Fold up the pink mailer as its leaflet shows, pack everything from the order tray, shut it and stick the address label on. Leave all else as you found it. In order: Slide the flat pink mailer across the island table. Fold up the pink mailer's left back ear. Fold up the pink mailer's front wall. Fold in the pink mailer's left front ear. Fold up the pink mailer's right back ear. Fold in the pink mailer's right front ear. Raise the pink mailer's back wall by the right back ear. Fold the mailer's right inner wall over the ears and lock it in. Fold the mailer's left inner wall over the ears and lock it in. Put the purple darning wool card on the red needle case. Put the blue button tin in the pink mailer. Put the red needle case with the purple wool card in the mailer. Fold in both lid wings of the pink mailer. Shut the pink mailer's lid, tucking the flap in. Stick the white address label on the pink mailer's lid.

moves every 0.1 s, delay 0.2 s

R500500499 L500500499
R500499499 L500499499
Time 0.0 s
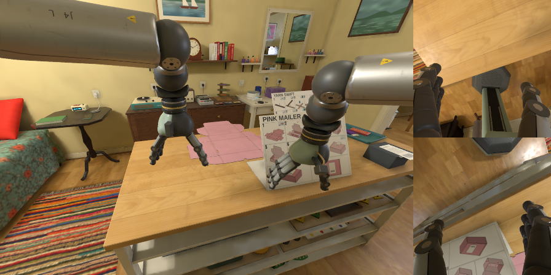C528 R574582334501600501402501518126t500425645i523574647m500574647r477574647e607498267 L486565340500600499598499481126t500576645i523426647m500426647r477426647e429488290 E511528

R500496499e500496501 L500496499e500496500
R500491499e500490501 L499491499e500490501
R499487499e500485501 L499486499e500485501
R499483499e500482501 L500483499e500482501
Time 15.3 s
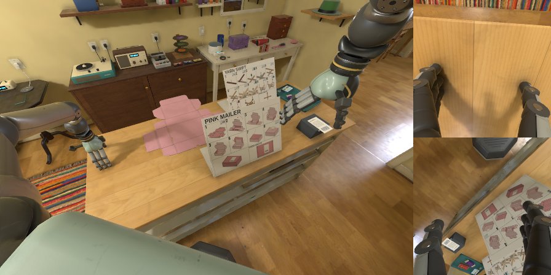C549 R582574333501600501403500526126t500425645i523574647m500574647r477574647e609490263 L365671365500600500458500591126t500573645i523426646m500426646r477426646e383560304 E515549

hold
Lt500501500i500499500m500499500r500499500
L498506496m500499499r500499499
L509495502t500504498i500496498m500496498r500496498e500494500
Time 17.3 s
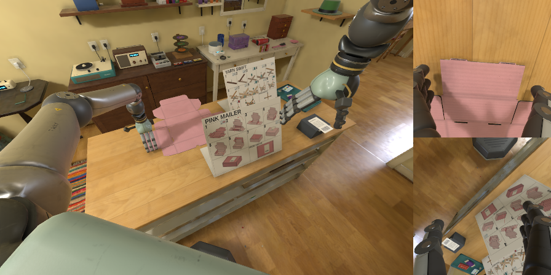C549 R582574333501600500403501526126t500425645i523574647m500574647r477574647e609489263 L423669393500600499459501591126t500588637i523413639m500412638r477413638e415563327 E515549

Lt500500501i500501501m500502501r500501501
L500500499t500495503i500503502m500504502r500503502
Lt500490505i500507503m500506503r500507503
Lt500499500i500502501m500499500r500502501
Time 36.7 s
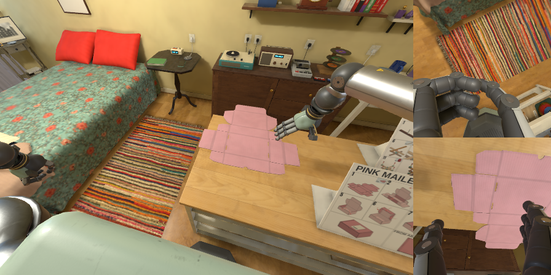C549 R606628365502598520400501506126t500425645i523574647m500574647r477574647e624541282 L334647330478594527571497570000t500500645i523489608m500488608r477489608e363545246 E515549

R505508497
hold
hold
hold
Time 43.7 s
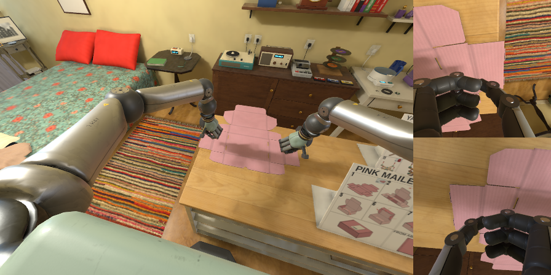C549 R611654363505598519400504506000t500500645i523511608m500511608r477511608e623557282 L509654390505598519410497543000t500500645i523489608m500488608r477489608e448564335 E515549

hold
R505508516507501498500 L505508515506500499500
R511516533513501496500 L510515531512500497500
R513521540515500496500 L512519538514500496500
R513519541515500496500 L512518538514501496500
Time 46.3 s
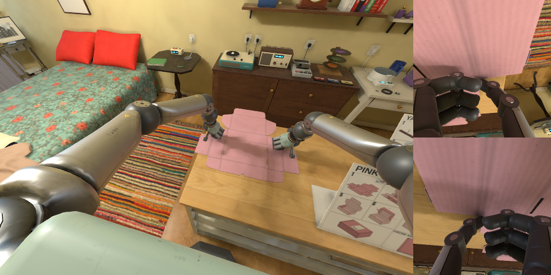C549 R612669379509594533400507507000t500497647i523511608m500511608r477511608e612569288 L513670403509595531410494543000t500500645i523489608m500488608r477489608e459573332 E515549

R486501469492500502500 L486502471493500502500t500501500
R487501469493500501500t500501499 L486502471494500502500
R488500469494500501500t500502499 L486502470494500502500
R488500470495500501500t500502498 L487502470494500502500
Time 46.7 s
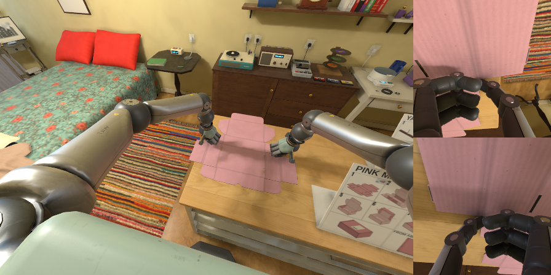C549 R606669366505598520400504507000t500498646i523511608m500511608r477511608e615567287 L507670391506598520410496544000t500500645i523489608m500488608r477489608e451572333 E515549

R488500471495500501500 L488502470495500502500
R489500471496500501500t500501499 L488502469496500501500
R491500472e512497490 L489502471497500501500e482500498
R497501483 L491503483e490499499
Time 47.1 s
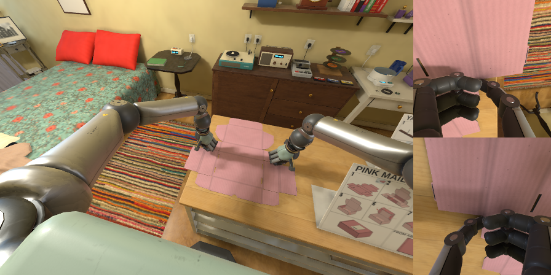C549 R600669353504599513400503506000t500500645i523511608m500511608r477511608e620566282 L502670379504599513410497544000t500500645i523489608m500488608r477489608e443573333 E515549

R503501496 L494503496t500501501
L497503501
hold
Lt500504502
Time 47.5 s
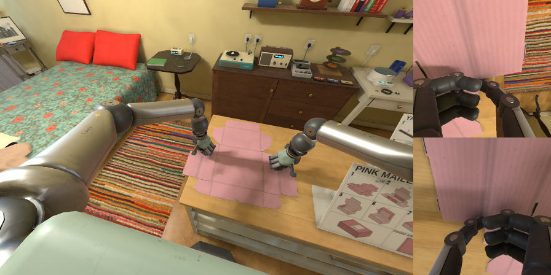C549 R600669348503599512400503507000t500500645i523511608m500511608r477511608e624565279 L500670374503599512410498544000t500498644i523489608m500488608r477489608e438572332 E515549

R500501500 Lt500504503
R500500501 Lt500505503
R501495503t500499501
R503490507 Lt500506503
R506495512501499500500
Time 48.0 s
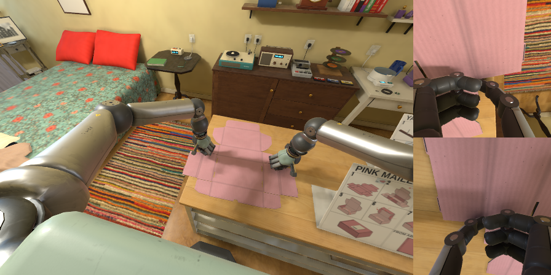C549 R600669348503599512400503506000t500500645i523511608m500511608r477511608e624565280 L499670374503599511410498544000t500498644i523489608m500488608r477489608e438572332 E515549

R507504516
R505511511 Lt500507503
R502513504 Lt500507504
R500509499
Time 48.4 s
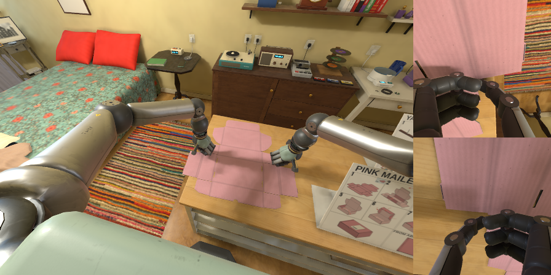C549 R602667353503599513400503506000t500499645i523511608m500511608r477511608e622564282 L500670374503599511410498544000t500498644i523489608m500488608r477489608e438572332 E515549

Lt500507504
hold
R499504499 Lt500507503
R498504498
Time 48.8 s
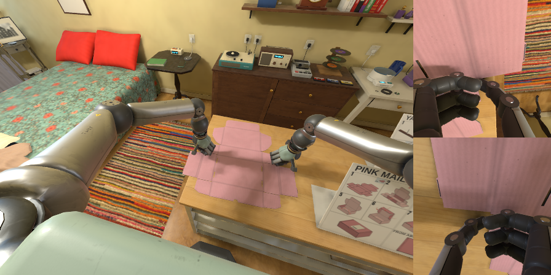C549 R603670355503599513400503506000t500501645i523511608m500511608r477511608e621566283 L500670374503599511410498544000t500499645i523489608m500488608r477489608e438572333 E515549

R494503495 L500504499500499500500
R489502492 L501504499
R490502489499500500500 L501504498
R493502487 L500504497
R495502486499501500500 L499504497
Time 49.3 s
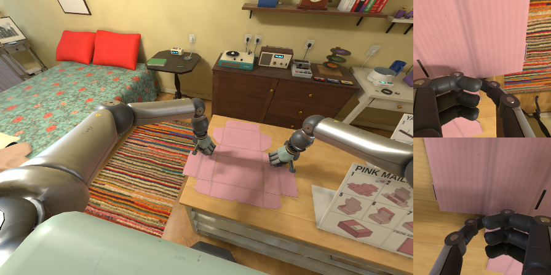C549 R600670352503599513400503506000t500500645i523511608m500511608r477511608e622566282 L500670374504599511410498543000t500501645i523489608m500488608r477489608e438572332 E515549

R497502487 L498504497500501501500
R501502492 L497505499t500504503
R503503498 L496505501
R503503500t500498501 L496505501500500500500t500504503
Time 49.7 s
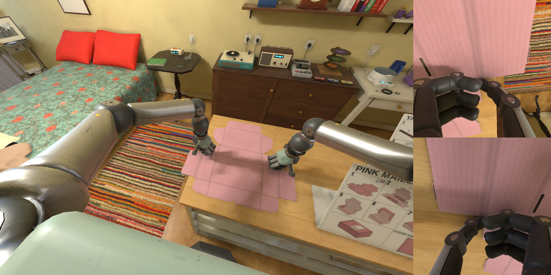C549 R599670348503599512400503506000t500501645i523511608m500511608r477511608e624566280 L500670373503599512410498544000t500502645i523489608m500488608r477489608e438572332 E515549

R501502500 Lt500505503
Rt500496502
hold
Rt500495503 Lt500507503 B499500500
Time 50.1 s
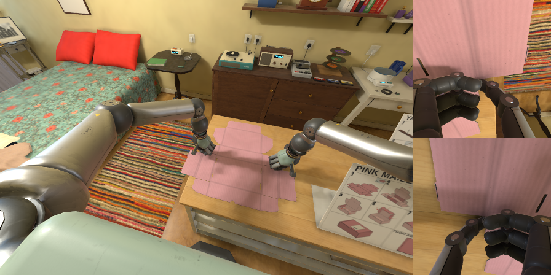C549 R600670348503599512400502506000t500502644i523511608m500511608r477511608e624566280 L500670374504599512410498544000t500499645i523489608m500488608r477489608e438572332 E515549

B492500500
B480499499
Rt500494503 Lt500507504 B466499499
R500502493500500500500 B454499499
B445498498
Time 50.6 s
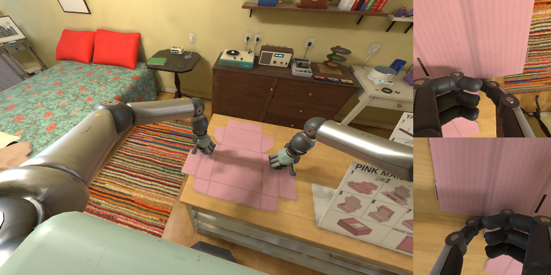C550 R599670348503599512400502507000t500502644i523511608m500511608r477511608e624566278 L500670374504599512410498544000t500500645i523489608m500488608r477489608e438572331 E515549

R499503496 B442498498
B441498498
Lt500504502 B447499498
Lt500503501 B454499498
